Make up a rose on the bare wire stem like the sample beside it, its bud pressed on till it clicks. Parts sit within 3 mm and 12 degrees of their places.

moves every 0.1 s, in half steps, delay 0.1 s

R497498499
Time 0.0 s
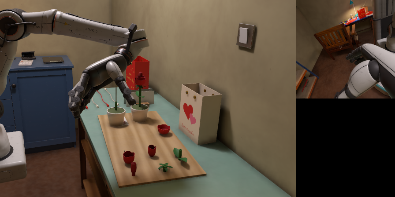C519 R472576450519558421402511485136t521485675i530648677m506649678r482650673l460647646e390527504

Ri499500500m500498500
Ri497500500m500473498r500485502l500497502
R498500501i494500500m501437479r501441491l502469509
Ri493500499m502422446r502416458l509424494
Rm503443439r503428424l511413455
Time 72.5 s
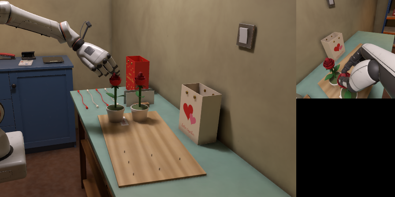C519 R466588588550575543563502423003t522549676i525583679m509564589r486561580l469559573e351518501

Rt501498500i500501500
Rt500495500i499506500m500499502r500499502l500499502
Rt500494500i498509499m500501505r500498506l500499504
Ri498507499m500500507r500498505l500498505
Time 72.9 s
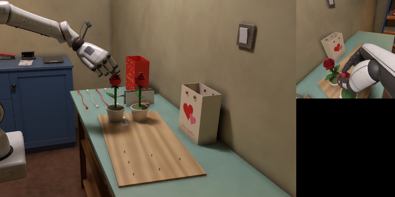C519 R466588588550575543563502423013t522543676i523590678m509564592r486559584l469558575e351518501

Rt500498500i498503500m500496508r500498509l501498508
R498496496m499498509l501498506
R492486489i499499500m499500505r500499506l500500504
R482472482t500497500i499502499m499502505r500500503l500500502
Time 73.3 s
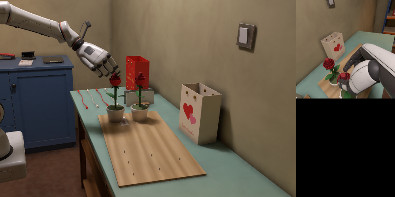C519 R465587587550575543563502423014t521542676i522592678m509562601r486557591l469556582e350518500

R470456473t500492500i500508499m500500503r500500503l501500502
R463442463m500500503
R458434459m500499502l501499501
R458434459l500499501
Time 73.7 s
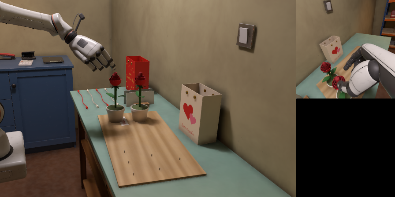C519 R457575581551574543563502423025t521534676i522599677m509562605r486557594l470556584e344519490

R465448467
R476462476
R489480488
hold
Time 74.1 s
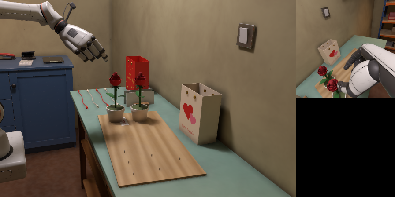C519 R451566575551575543563502423025t521534676i522600677m509562605r486557594l469555585e340521483

hold
hold
hold
hold
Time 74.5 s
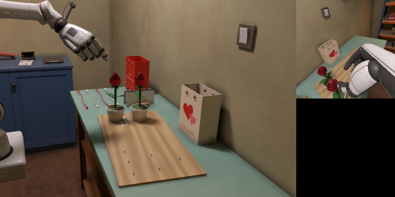C519 R451566575550575543563502423025t521534676i522600677m509562605r486557594l469555585e340521483

hold
hold
hold
hold
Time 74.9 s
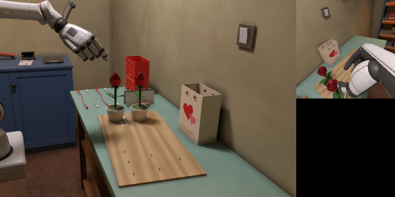C519 R451566575550575543563502423025t521534676i522600677m509562605r486557594l469555585e340521483

hold
hold
hold
hold
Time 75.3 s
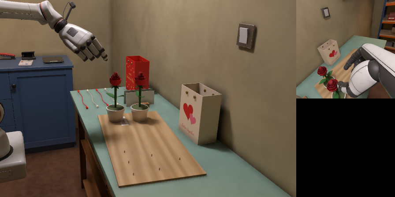C519 R451566575550575543563502423025t521534676i522600677m509562605r486557594l469555585e340521483

done
